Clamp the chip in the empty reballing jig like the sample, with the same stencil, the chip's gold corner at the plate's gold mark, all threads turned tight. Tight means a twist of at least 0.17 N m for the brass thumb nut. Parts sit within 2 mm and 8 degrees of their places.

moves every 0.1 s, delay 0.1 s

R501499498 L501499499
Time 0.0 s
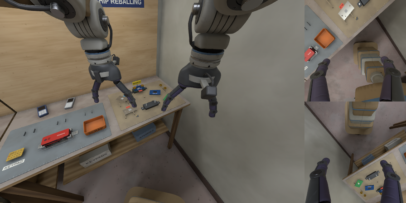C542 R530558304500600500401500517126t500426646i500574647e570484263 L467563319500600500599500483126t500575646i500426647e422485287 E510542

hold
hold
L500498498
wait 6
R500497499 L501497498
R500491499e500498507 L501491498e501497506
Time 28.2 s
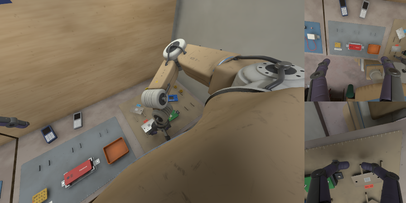C555 R512647299500600500406500466026t500479630i500521631e528556344 L408558261500600500575500567126t500575646i500426647e400487208 E458554

hold
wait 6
R502496500
R504493501
R514494506
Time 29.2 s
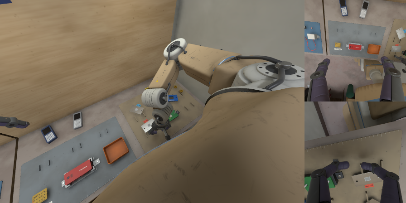C555 R513645299500600500406500467026t500479630i500521631e529555345 L408559261500600500575500567126t500575646i500426647e400487208 E458554

R524497512501499500500
R528499514
R526500513500499500500
R516502507
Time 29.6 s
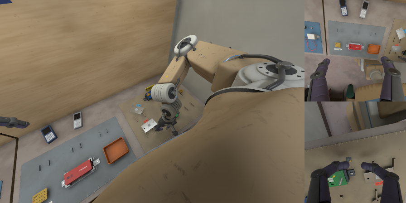C555 R522645304500600500406500466026t500479630i500521631e540554348 L408558261500600500575500567126t500575646i500426647e400487208 E458554

R507504502
hold
R500500499
hold
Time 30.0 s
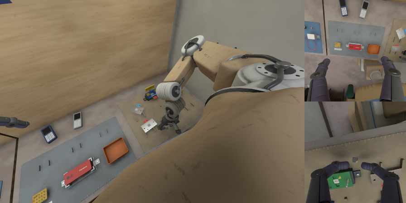C555 R525646306500600500406500465026t500479630i500521631e547555349 L408559262500600500575500567126t500575646i500426647e400487208 E458554

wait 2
R500500499
R500501499
R500505499500499500500
R500508499
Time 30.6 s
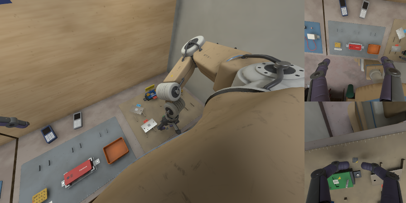C555 R525647306500600500406500465026t500479630i500521631e547555349 L408558262500600500575500567126t500575646i500426647e400487208 E458554

R500509499
R500509499
R500506499
R501502499t500503500i500495500
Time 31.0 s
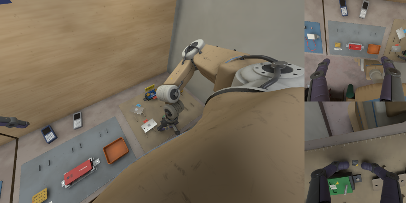C555 R525652306500600500407500464026t500479630i500521631e549559348 L408558262500600500575500567126t500575646i500426647e400487208 E458554

R501501499
Rt500503500i500495500
R500500499t500503500i500495500
Rt500503500i500495500
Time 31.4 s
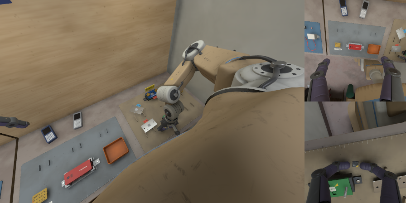C555 R525652306500600500407500464020t500481630i500517630e549559348 L408559262500600500575500567126t500575646i500426647e400487208 E458554

Rt500503500i500495500
Rt500504500i500495500
Ri500496500
Rt500504500i500496500
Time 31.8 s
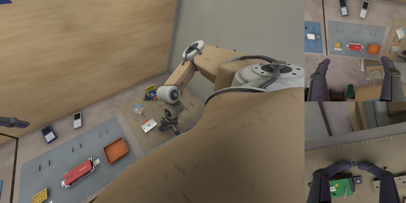C555 R525652306500600500407500464010t500485630i500511630e549559348 L408559262500600500575500567126t500575646i500426647e400487208 E458554

Rt500499500i500499500
Rt500501499i500497498
Rt500503498i500494497
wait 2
R500498499
R500495499t500504499
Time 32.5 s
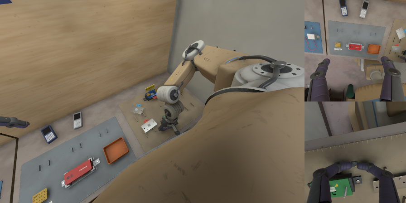C555 R525652306500600500407500464009t500485629i500511630e549559348 L408558262500600500575500567126t500575646i500426647e400487208 E458554

R500487500
R500480501500497500500e494484504
R499476505500490500500e497478505
R497476511500482500500
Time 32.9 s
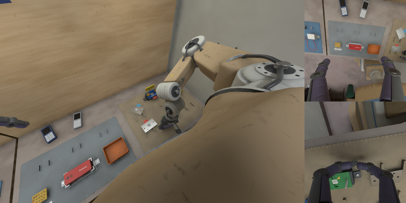C555 R525645307500600500409500458009t500485630i500511630e548553350 L408558261500600500575500567126t500575646i500426647e400487208 E458554

R495481518500470500500
R495487524500459500500
R498493524500454500500
R501497522501453500500
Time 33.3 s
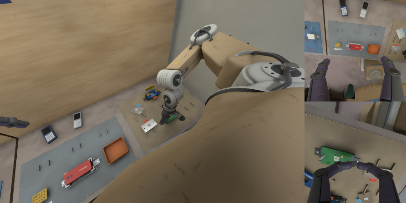C555 R523639315500600499438499422009t500485630i500511630e554547351 L408558261500600500575500567126t500575646i500426647e400487208 E458554

R505499518501451500500e517493500
R509499514501451500500e517494499
R514499509500452500500e521496498
R517500505500454500500e523498497
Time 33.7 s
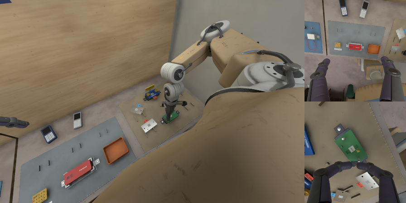C555 R526639323500600500505500400009t500485630i500511630e562543351 L408558261500600500575500567126t500575646i500426647e400487208 E458554

R516503502501463500500e518501497
R512507501501473500500e511504497
R507511500500484500500
R502512499500494500500
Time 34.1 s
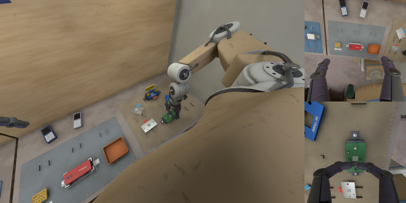C555 R532643325500600499554500416009t500485630i500511630e571545349 L408558262500600500575500567126t500575646i500426647e400487208 E458554

R501509499500498500500
R500504498
R500501498
hold
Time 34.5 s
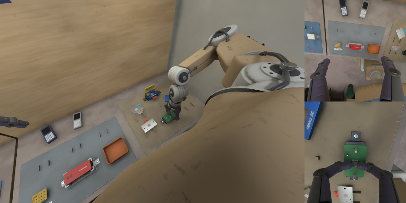C555 R532646325500600499555500417009t500485630i500511630e571546349 L408558261500600500575500567126t500575646i500426647e400487208 E458554

hold
Rt500505497
hold
hold
R500499499
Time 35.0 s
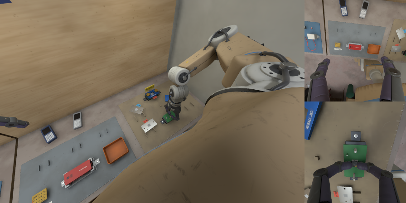C555 R532646324500600499555500417009t500485630i500511630e571547349 L408558262500600500575500567126t500575646i500426647e400487208 E458554

hold
R500500499
R500501499
R500501499
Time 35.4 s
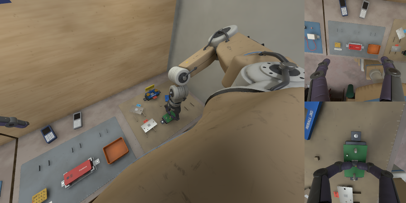C555 R532646325500600499555500417009t500485630i500511631e571547349 L408558262500600500575500567126t500575646i500426647e400487208 E458554

R500501499t500503498i500495498
Rt500501499i500498499
Rt500499500i500501500
Rt500496500i500503500
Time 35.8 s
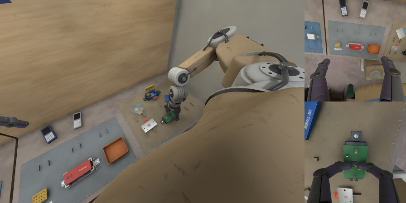C555 R532647325500600499555500417009t500485630i500511631e571547349 L408558262500600500575500567126t500575646i500426647e400487208 E458554

Rt500494500i500506500
Rt500494501i500507500
Rt500495501i500507500
hold
